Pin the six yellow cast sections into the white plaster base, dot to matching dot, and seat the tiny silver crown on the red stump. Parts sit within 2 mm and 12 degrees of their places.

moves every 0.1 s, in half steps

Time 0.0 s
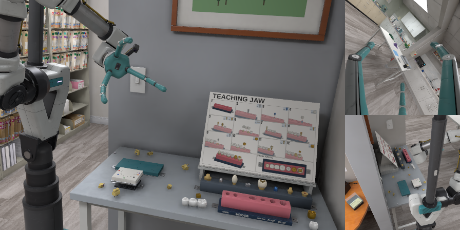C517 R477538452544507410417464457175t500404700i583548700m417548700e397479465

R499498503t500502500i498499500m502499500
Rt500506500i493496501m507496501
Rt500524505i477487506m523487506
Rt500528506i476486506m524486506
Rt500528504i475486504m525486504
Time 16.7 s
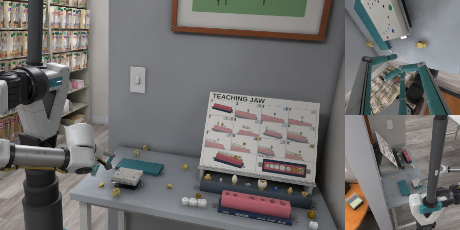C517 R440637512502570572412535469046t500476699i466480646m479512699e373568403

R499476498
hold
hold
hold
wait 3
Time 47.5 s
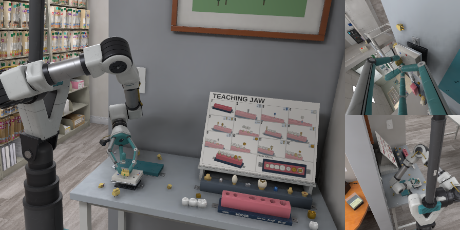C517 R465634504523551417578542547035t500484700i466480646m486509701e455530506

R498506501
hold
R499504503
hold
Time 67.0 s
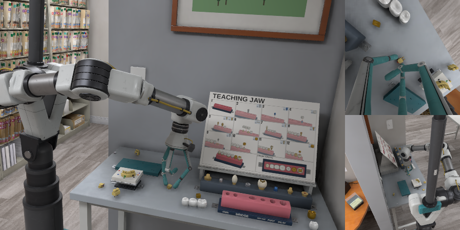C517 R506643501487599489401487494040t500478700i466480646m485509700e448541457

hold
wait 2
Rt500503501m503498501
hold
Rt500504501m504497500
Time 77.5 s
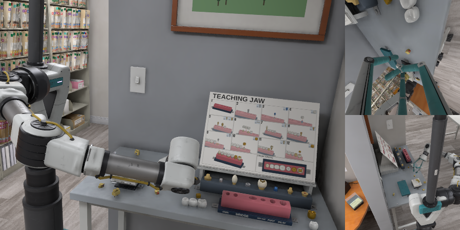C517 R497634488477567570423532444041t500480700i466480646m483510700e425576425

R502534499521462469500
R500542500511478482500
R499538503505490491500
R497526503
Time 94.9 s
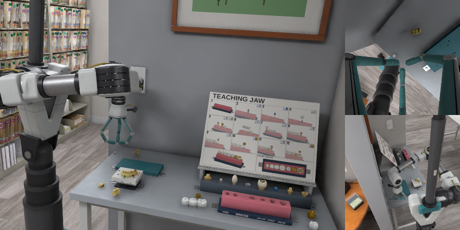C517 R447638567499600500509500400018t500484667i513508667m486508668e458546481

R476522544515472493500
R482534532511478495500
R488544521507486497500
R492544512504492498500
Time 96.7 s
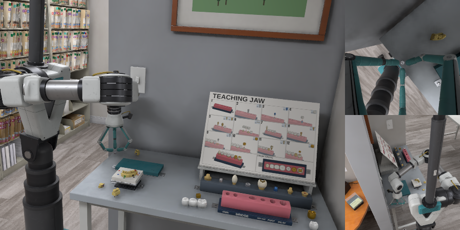C517 R444649573502600507519506402018t500484667i513508667m486508668e459554484

R499524503500508500500
R499524503
R499518503
hold
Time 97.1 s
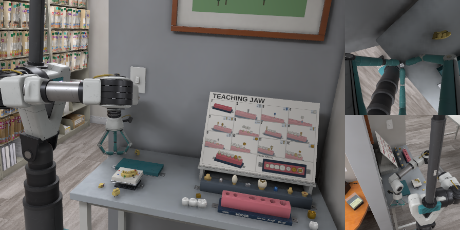C517 R444653573502600506516506402018t500484667i513508667m486508667e459556485

hold
hold
Rt500502500i498499500m502499500
Rt500505500i496497500m504498500
hold
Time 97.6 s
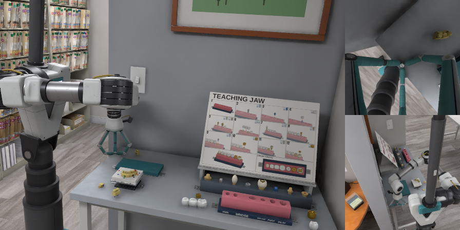C517 R444653573502600507516506402011t500488667i511506667m489506667e459556485

Rt500505500i496497500m504498500
Rt500505500i496498500m504498500
Rt500500499i499500500m500499500
Rt500502498i496498497m503498498
Rt500504497i493496495m506496496
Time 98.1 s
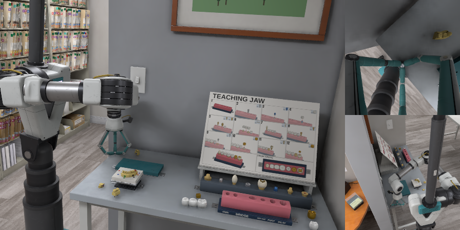C517 R444653573502600507517506402008t500490667i509505667m491505667e459556485

Rt500506497m507496496
Rt500505497
hold
Rt500504498
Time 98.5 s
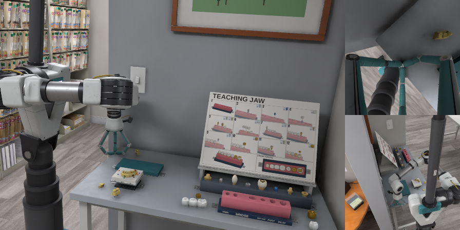C517 R444653573502600507516506402006t500491666i508505666m491505666e459556485

hold
hold
R499496503
R499492503
R499480503
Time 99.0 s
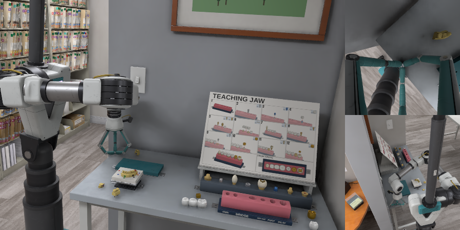C517 R444652573502600507516506402006t500491666i508505667m491505667e459556485

R500468500500502500500
R502450495500510500500
R506438484498520501500
R514436467499540503500
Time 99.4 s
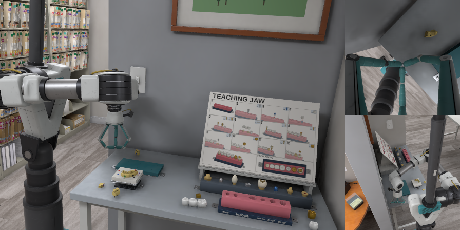C517 R445644571502600506509506401006t500491666i508505667m491505667e459552482

R522442451497560503500
R530452434497578503500e476460432
R533460426495586504500
R535468421495592504500t500503499m507497496
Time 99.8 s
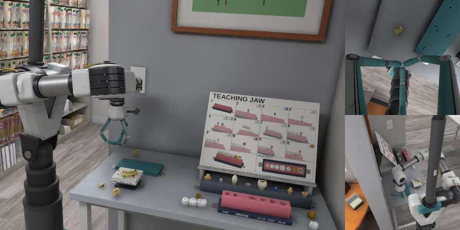C517 R450636560502600504465505407006t500491666i508505667m491505667e455545472

R535472421495594504500
R535476421497594503500
R533478422496594502500
R535480421496594502500e462478436
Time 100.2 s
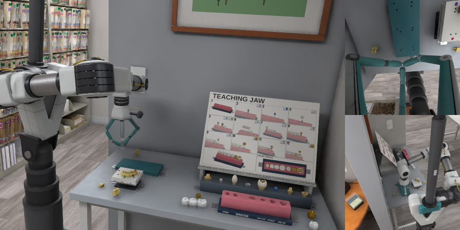C517 R456632546502600502420502440006t500491666i508505667m491505666e450541459

R535484421495594502500e461476438
R535486421496594500500
R535488421495594498500
R533492422495594498500
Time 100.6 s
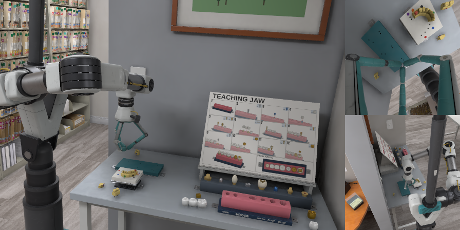C517 R462630531502600499400501492006t500491666i508505667m491505666e443537449

R535494421495594498500
R535498421495594498500
R535500421495594498500e464488455
R535502421496594495500
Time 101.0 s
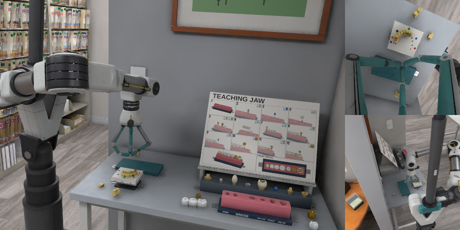C517 R469630517501600496411503546006t500491666i508505667m491505666e437536441

R534506423496592495500
R529514432496580495500
R523520444496566495500
R514522463497544497500
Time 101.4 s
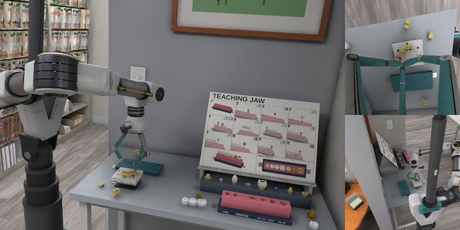C517 R474633505501600493441506581006t500491666i508505667m491505666e432536436

R507520481497526499500
hold
hold
hold
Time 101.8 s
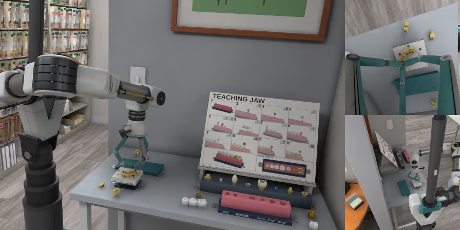C517 R474635504500600492448507585006t500491666i508505667m491505666e432537435

R499498503
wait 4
Rm508497495
hold
hold
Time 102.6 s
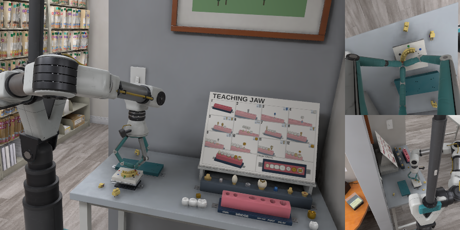C517 R474635504500600492448507585006t500491666i509504667m492505666e432537435

R499500503502502499500
R499504503502504499500
R499506503502506499500
R499508503500508500500
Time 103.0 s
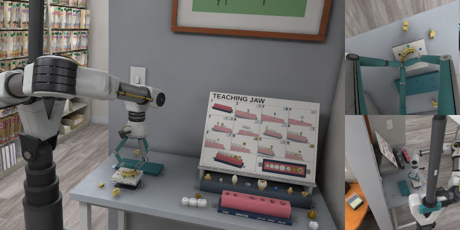C517 R474636504500600493450506586006t500491666i509504667m492505666e432537435

R499508503
R499508503500504500500
hold
R497502503
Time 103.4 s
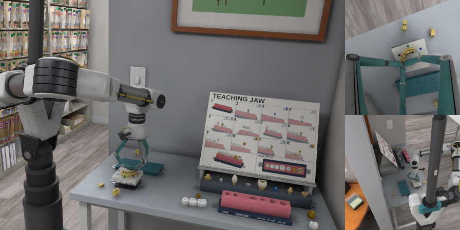C517 R475637504500600494452506587006t500491666i509504667m492505666e432538435

hold
hold
R499498503
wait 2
Rt500501500i496498498m504498498
Rt500501500i499500500m501500500
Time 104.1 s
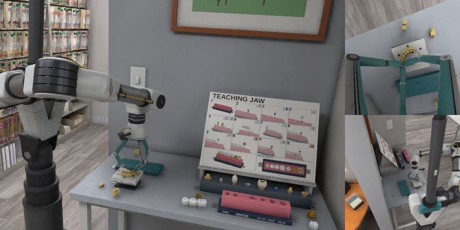C517 R474638504500600494452506587006t500491666i508504667m492505666e432538435

Rt500499500i501500500m499500500
Rt500498500i502501500m498501500
Rt500497500i503501500m498501500
Rt500496500i504503500m496502500
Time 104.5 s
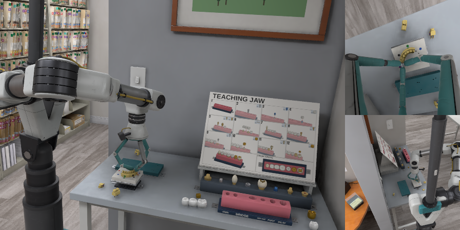C517 R474638504500600494452506587011t500488667i510505667m490506667e432538435

Rt500496500
Ri502502500m497501500
Rt500498501m499501501
hold
R499494503
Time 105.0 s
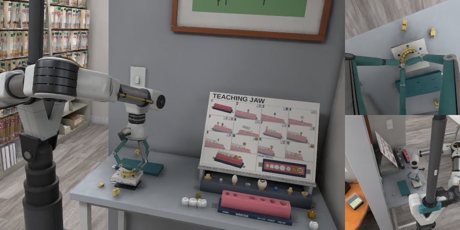C517 R474638504500600494452506587019t500484668i514508667m486508667e432538435

R499488503
R499476503
R499460503
R499446503e484472494
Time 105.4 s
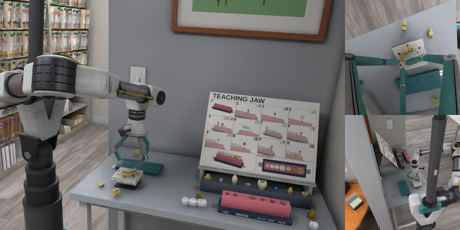C517 R475633504500600494452506587019t500484668i514508667m486508667e432537435

R499434503
R497436503
R497448503
R499466503
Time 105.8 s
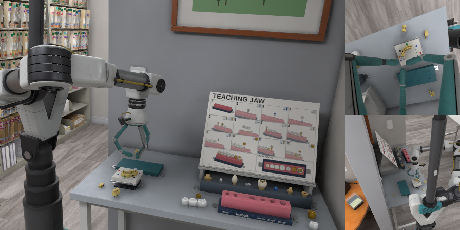C517 R474623504500600494452506587019t500484668i514508667m486508667e429532435

R499482503
hold
R499496503
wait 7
Rt500497503i502501503m498501503
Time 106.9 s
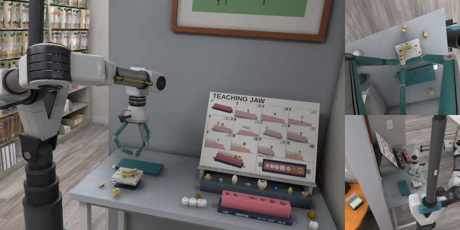C517 R474622504500600494452506587020t500484668i514508667m486509668e429531435

Rt500482517i515508517m485508517
Rt500454530i539522531m461522530
Rt500438525i557533526m443533526
Rt500451511i548528511m452528511
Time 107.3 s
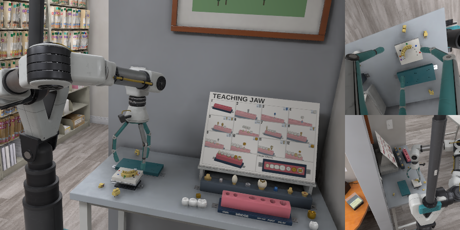C517 R474622504500600494452506587142t500423700i567539701m433539701e429531435

Ri527516500m473515500
Rt500488499
hold
hold
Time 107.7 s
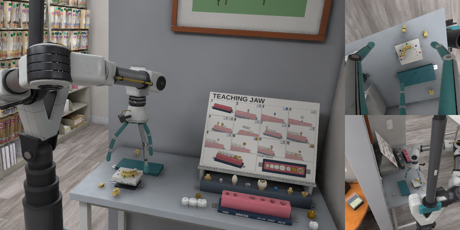C517 R474622504500600494452506587175t500404699i584548699m417548699e429531435

Rt500506500i495497500m506497500
Rt500521505i482489505m520489506
Rt500528506i476486506m524486506
Rt500528505i476486505m524486505
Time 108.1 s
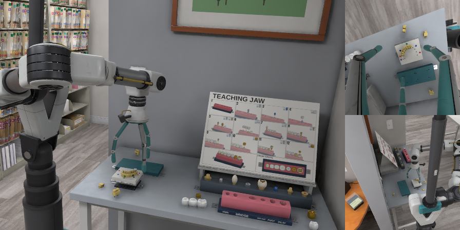C517 R474622504500600494452506587128t500430705i562536705m439535705e429531435

Rt500528502i475486502m525486502
Rt500527500i475486501m525486501
Rt500522498i476486499m523487499
Rt500516497i476486497m516491497
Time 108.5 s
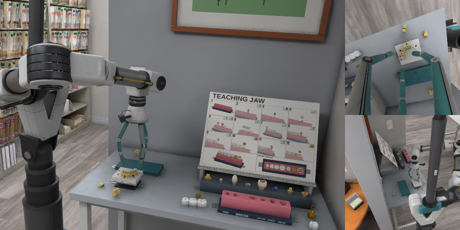C517 R474622504500600494452506587057t500464705i530517705m470517706e429531435

Rt500512496i476486495m510494496
Rt500511496i477487494m508495496
Rt500507497i477487492m507496496
Rt500504498i478487490
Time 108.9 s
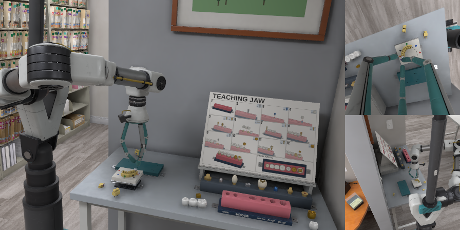C517 R474622504500600494452506587018t500477700i499499697m481511700e429531435

Ri479488489
Ri484491489
R494496501503496497500i489494490
R485492496508486494500i493496492
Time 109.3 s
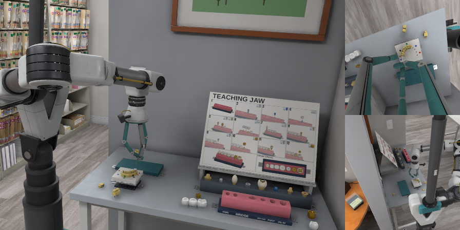C517 R474622504501600494451505587032t500478699i478488682m482510700e428531434

R471490489519472489500i495497492
R453488479532454483500i496497492
R439492472542440477500i496498492
R429500468547430468500i496498492
